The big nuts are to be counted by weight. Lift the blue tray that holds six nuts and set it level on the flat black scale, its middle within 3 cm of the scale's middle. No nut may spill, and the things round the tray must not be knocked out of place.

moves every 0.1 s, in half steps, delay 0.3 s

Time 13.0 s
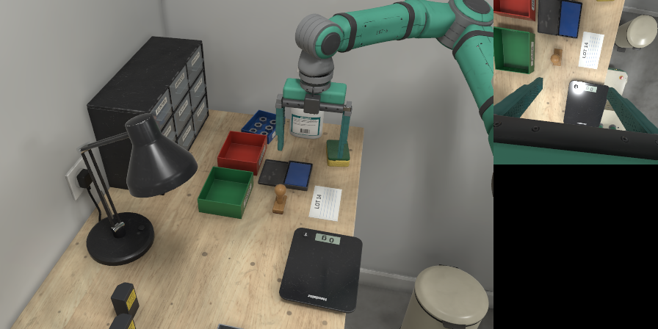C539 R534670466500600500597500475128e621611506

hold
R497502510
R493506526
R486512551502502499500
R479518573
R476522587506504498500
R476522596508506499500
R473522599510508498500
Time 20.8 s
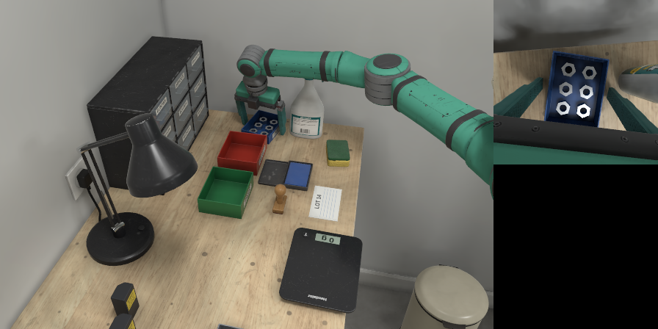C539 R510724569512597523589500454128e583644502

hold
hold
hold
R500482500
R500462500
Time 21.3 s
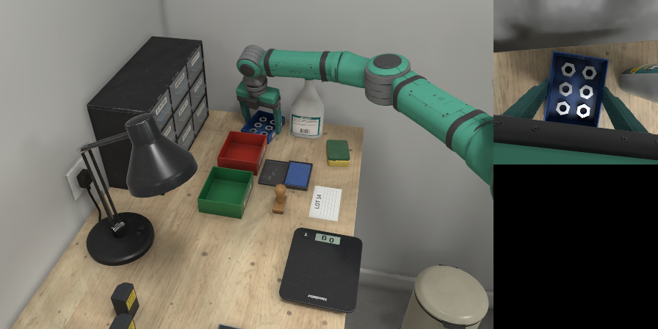C539 R510724569512597523589500454099e583644502

R501434502
R501416497
R496408484
R489418468
R482436443
R477456421
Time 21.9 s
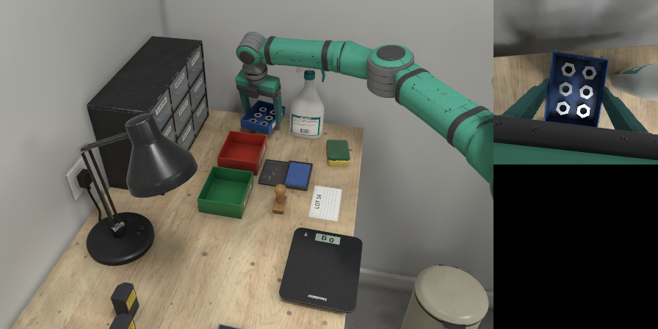C539 R510710569512597523589500454099e584634503

R472474403500498500500
R473490394500496500500
R483496388498496501500
R495498386497494499500e520496507
R507500387497494499500e525496507
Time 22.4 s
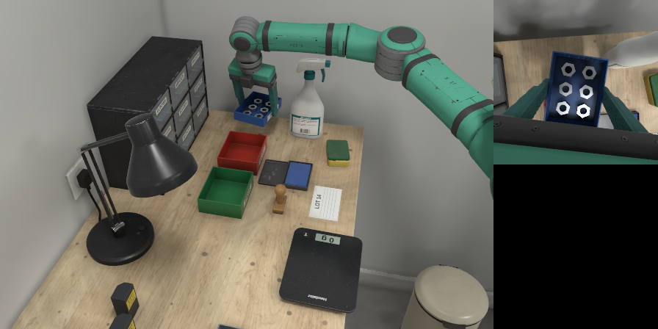C539 R504697549512596524589500455099e588626503

R515502386497494499500
R522500388498494501500
R525500389498494501500
R529498389497494499500
R531498389497494499500
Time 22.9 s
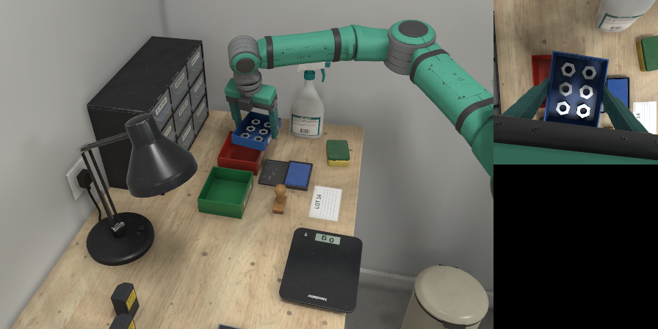C539 R505697519510596524592500460099e595623505

R536500391497494499500
R539500392497494499500
R539500392499494498500e496498500
R539500392499494498500
R539500392497494499500
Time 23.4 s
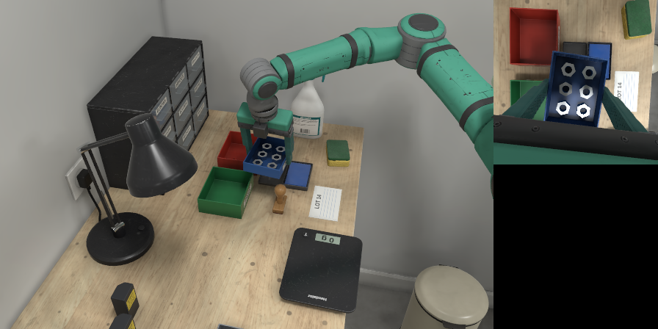C539 R513697490509597525594500465099e598620505

R541498391497494499500
R541498393497494499500
R541500393500494500500
R541504393500494500500
R539510392497494499500
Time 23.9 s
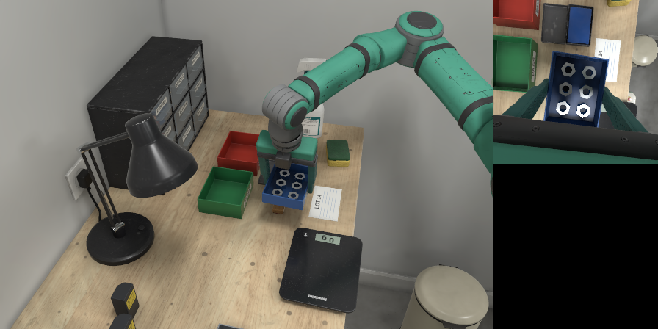C539 R523697464508596525595500470099e595619504

R538522396
R536534402497498499500
R530550419
R522562442
R513558467
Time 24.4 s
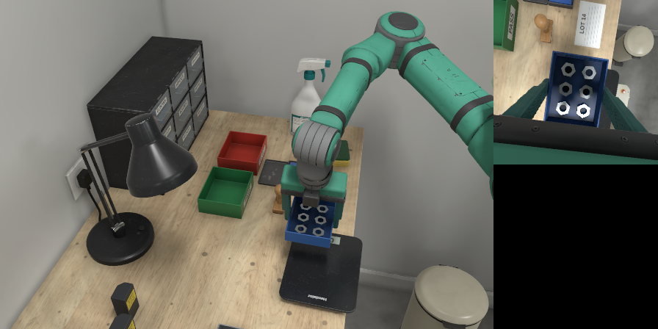C539 R534700436506596526597501475099e581618499

R505544485
R503522497
R502506499
hold
hold
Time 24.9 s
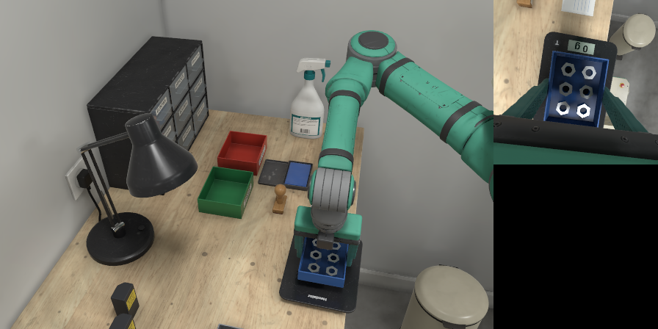C539 R539714422506597525597500475099e568626493

R498512501e496516500
R498526501
R500526500
R502516499
R500506500
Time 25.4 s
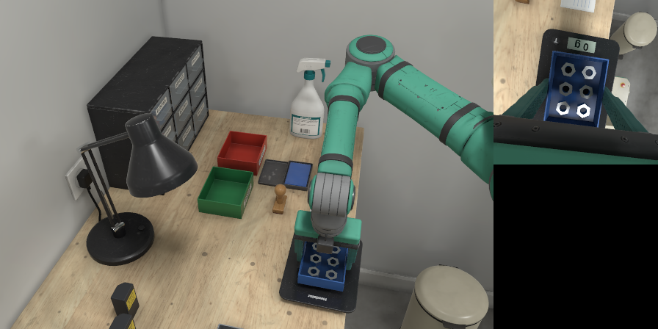C539 R539718422506597525597500475099e567630494

hold
hold
R500498500
hold
hold
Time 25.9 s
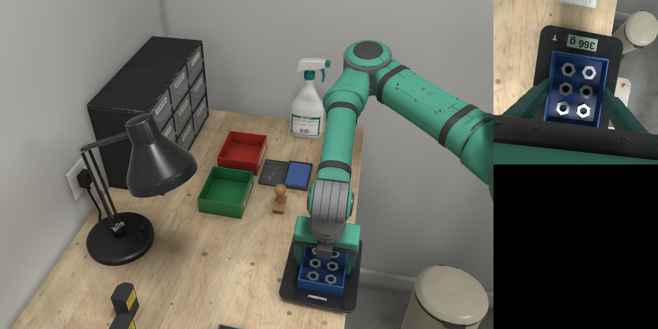C539 R539720422506597525597500475099e567631494

hold
R500500500500500500529
hold
hold
hold
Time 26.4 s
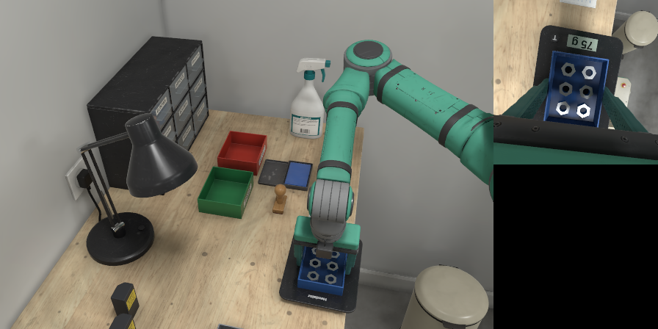C539 R539720422506597525597500475117e567631494

hold
hold
R500494500
R500482500
R500466500
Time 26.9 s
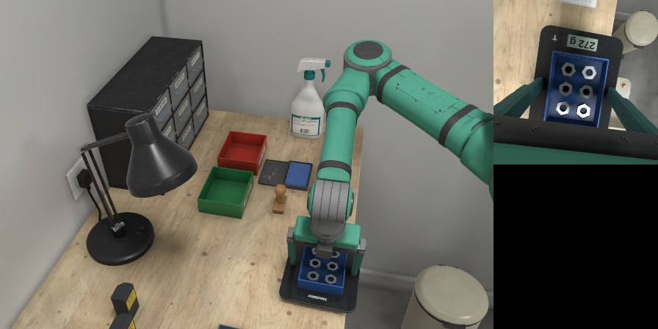C539 R539720422506597525597500475128e567631494

R500446500
R500434500
R500430500
R500436500
R500452500
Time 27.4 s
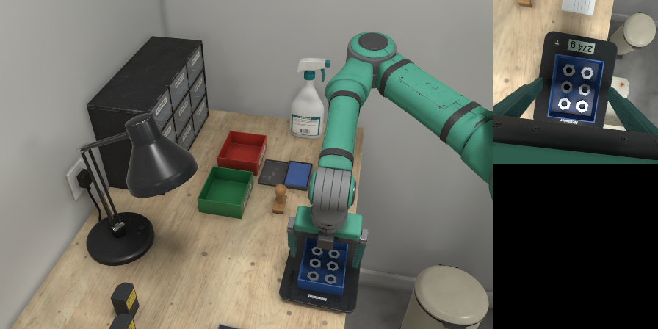C539 R539711422506597525597500476128e568626494

R501470502
R500486500
hold
R500500500
hold
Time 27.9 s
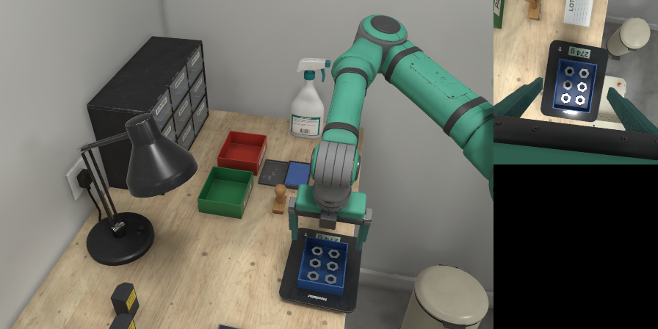C539 R539698422506597525597500476128e571616493

hold
hold
hold
hold
hold
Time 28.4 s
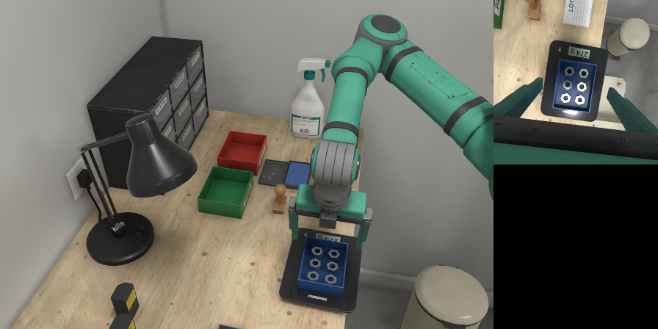C539 R539698422506597525597500475128e571616493

hold
hold
hold
hold
hold
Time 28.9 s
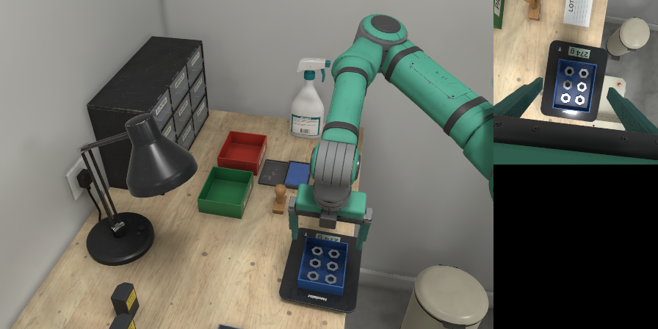C539 R539698422506597525597500475128e571616493

done
